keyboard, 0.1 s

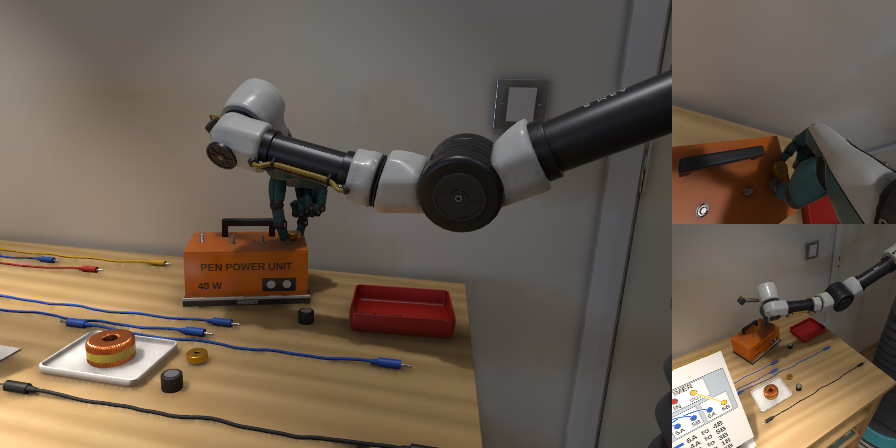R -68 210 821, 0 100 0, 57 1 82, 15, tips 15 26 124, 15 68 126, 7 43 73, -10 40 65, -22 39 59. Base. Camera 1138, 1 23 97, 100 -3 0

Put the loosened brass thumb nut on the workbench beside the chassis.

-
